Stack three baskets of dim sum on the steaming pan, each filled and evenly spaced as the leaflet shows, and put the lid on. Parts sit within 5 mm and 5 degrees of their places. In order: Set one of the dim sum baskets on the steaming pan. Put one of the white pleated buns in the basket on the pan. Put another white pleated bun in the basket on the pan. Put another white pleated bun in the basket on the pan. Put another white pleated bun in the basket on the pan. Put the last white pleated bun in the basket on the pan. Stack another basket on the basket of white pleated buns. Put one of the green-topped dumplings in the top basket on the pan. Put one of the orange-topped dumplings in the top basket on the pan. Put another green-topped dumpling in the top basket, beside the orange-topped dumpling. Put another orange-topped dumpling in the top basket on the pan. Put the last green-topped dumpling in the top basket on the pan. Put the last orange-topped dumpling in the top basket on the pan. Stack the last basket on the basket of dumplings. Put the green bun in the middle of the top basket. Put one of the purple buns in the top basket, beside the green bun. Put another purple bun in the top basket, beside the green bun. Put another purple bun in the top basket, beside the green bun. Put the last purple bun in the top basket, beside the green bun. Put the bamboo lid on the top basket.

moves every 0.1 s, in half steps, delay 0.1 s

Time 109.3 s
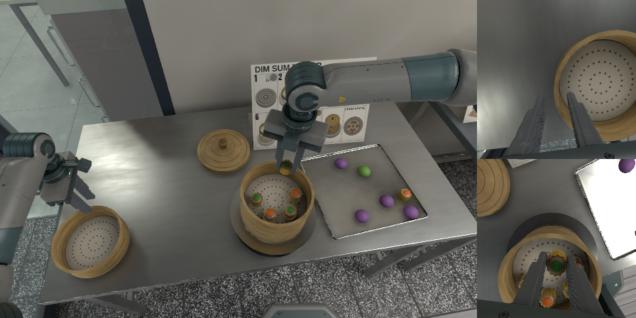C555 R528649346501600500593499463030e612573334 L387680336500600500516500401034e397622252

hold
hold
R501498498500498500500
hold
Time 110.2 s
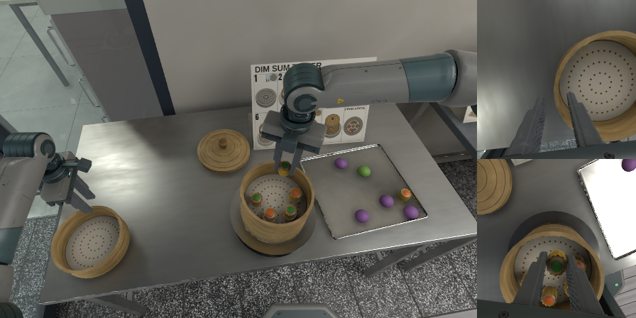C555 R527650346500600500593500463030e612573334 L387680336500600500516500401034e397622252

R503584499
R503570499
R501550496502500501510
R501528496502500501504
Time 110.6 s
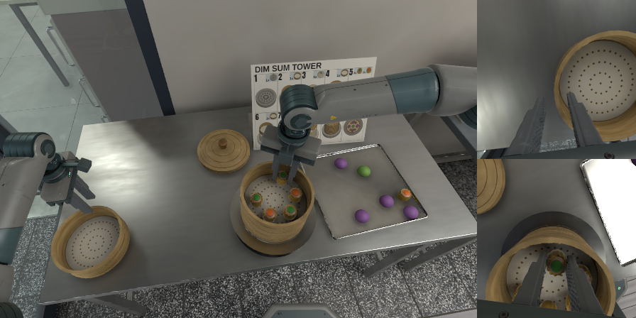C555 R527662346500600500593500463030e611580337 L387680336500600500516500401034e397622252

hold
hold
R503498499500500500506
hold
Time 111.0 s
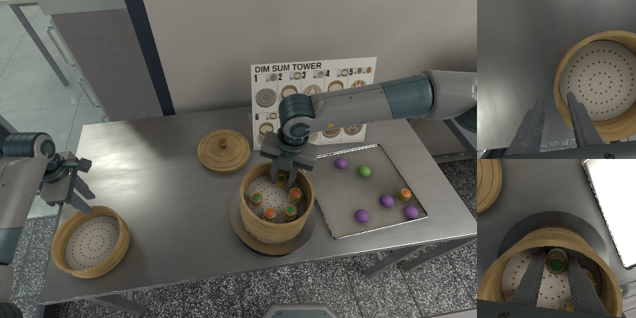C555 R527666346500600500593500463034e611582338 L387680336500600500516500401034e397622252

hold
hold
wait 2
R501468498e497482492
R503436499e500466485
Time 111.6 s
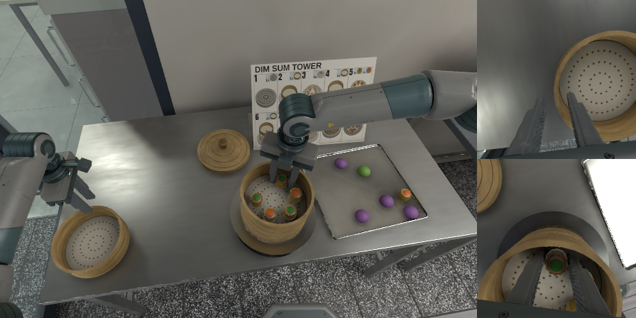C555 R527666346500600500593500463040e611582338 L387680336500600500516500401034e397622252

R507398498e507448477
R519380497500500500504
R552392499
R585420502500502500500
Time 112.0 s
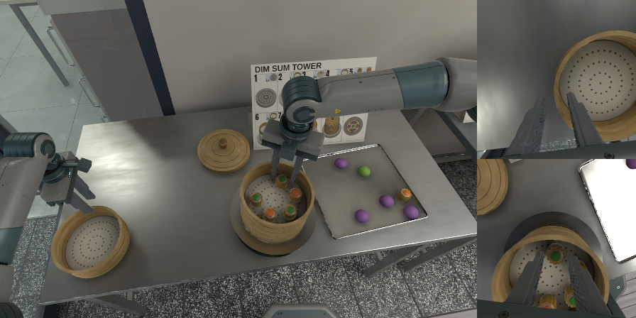C555 R528653346500600500593500463044e612575335 L387680336500600500516500401034e397622252

R616470505
R631512505e618506500
R634544504e622522501
R634558504e621530498
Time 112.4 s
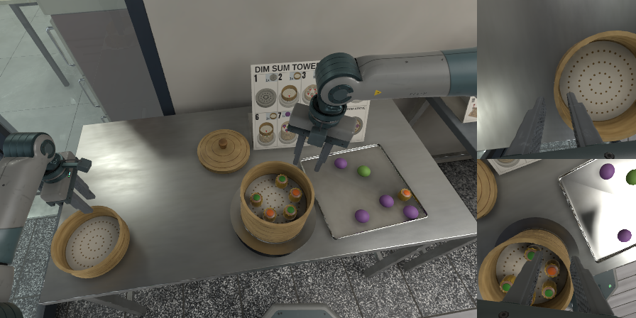C555 R541644347500600501593500463044e628571333 L388680336500600500516500401034e397622252

R632564503e618536495
R632566503498502499500e618540491
R632566503
R632566503
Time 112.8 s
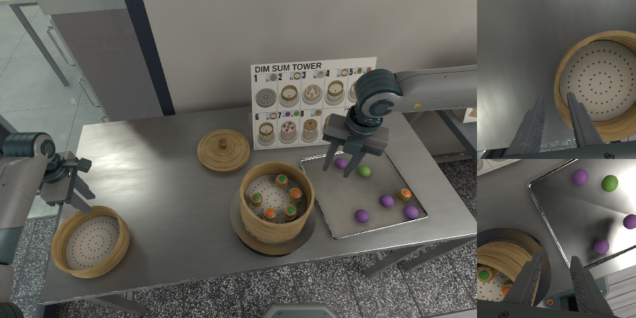C555 R562654348500600501593500463044e649576332 L387680336500600500516500401034e397622252

R632564503
R632564503e611548469
R632564503e608544461
R633562506501502498500
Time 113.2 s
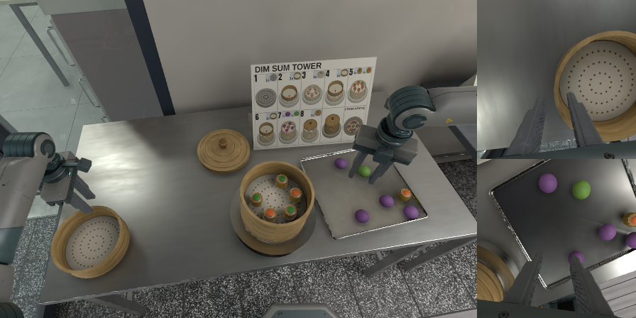C555 R584664349499600500592500462044e668584328 L388680336500600500516500401034e397622252

R634562504
R634562504
R634562504
R632560503e589550438
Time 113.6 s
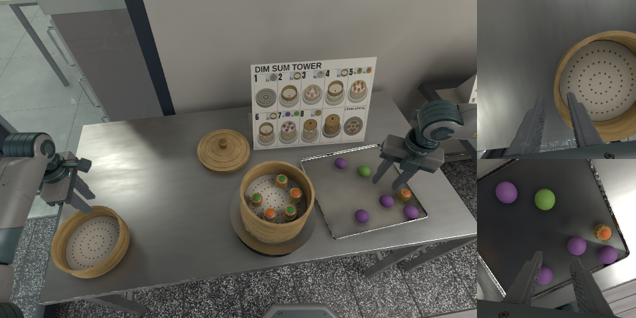C555 R608676350500600500592500461044e686592320 L387680336500600500516500401034e397622252

R617552503e577540440
R596542502e559530450
R562526501
hold
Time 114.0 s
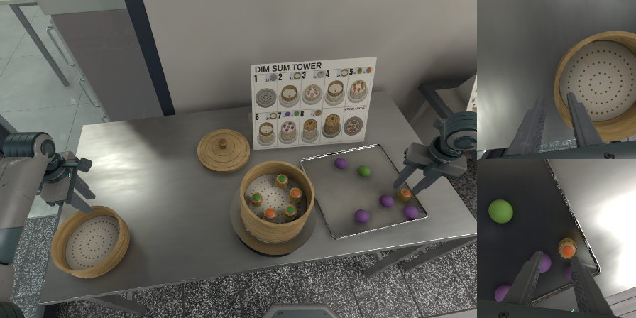C555 R627685351500600500592500461044e700599310 L388680336500600500516500401034e397622252

hold
hold
hold
R501526498
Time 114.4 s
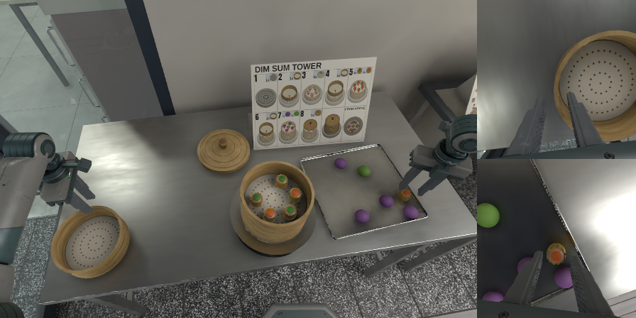C555 R631687351500600500592500461044e702601308 L387680336500600500516500401034e397622252

R501550498500500500497
R501560498
R503550499501500503497
R503530499
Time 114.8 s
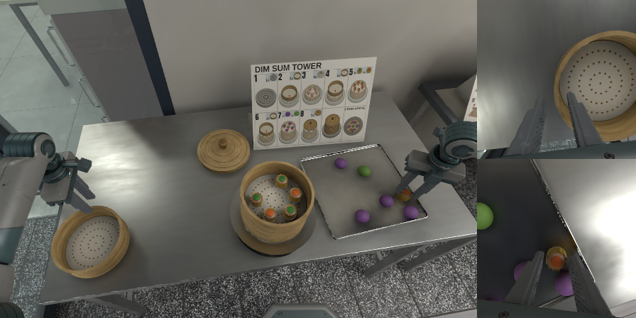C555 R631694352501600500592499461038e701604310 L387680336500600500516500401034e397622252

hold
R501504496
R501500498500500500497
R501500498500500500496
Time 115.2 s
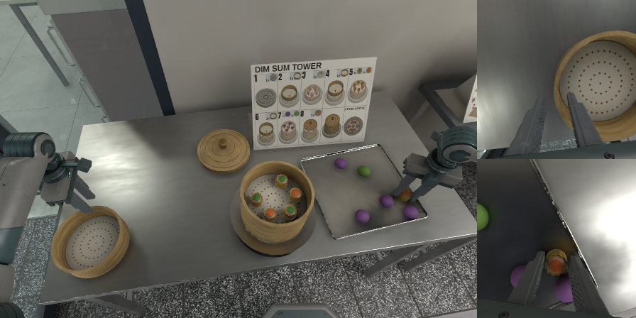C555 R631697351499600500592501461038e702606310 L388680336500600500516500401034e397622252

R503500499500500500497
hold
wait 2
R501500498500500500497
R501494498500500500496
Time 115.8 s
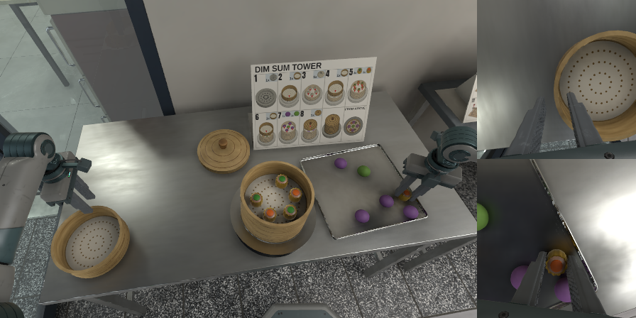C555 R631697351499600500592501461033e702606310 L387680336500600500516500401034e397622252

R501472498500500500508
R498442499e498468495
R479414498500496500508e486452503
R453400494500488500500e467442517
